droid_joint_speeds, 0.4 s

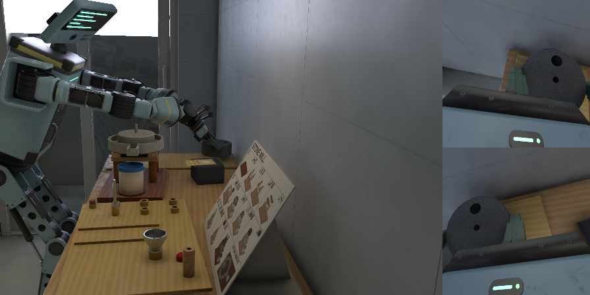R joints 101 1 -90 38 -135 50 -125, 785 -80 879, 69 -5 -72, -3 -100 4, 0. L joints 101 2 -93 39 47 -48 56, 785 78 878, 70 3 -71, 2 -100 -3, 0. Torso joints 432. Base. Camera 558 -1969 1358, 12 96 -24, 99 -12 3

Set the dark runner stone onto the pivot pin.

[0.18, 0.49, 0.01, 0.95, -0.03, 0.42, 0.27, 1.00, 0.16, 0.24, 0.07, 0.75, -0.10, -0.47, 0.30, 1.00, 0.002, -0.001, 0.000, 0.000]
